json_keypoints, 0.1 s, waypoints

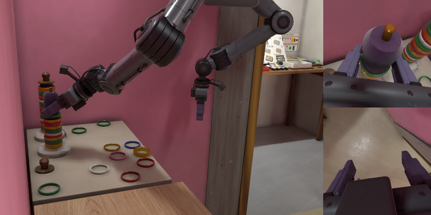R 80 -215 39, 0 0 -100, 0 -100 0, 94. L 559 226 151, 82 0 -57, 0 -100 0, 59. Base. Camera 28 1309 519, 14 -95 -29, -99 -15 3
{"right": {"points": [79.6, -215.1, 158.8, 79.6, -158.2, 38.8, 79.6, -272.2, 38.8]}, "left": {"points": [460.7, 225.8, 219.3, 559.4, 186.3, 151.0, 559.2, 265.3, 150.6]}, "base": [0.0, 0.0, 0.000]}

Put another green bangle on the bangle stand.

{"right": {"points": [80.0, -214.8, 159.4, 80.0, -157.8, 39.4, 79.9, -271.8, 39.4]}, "left": {"points": [461.2, 226.3, 214.9, 559.2, 188.8, 145.9, 559.5, 262.8, 145.7]}, "base": [-0.1, 0.1, 0.000]}
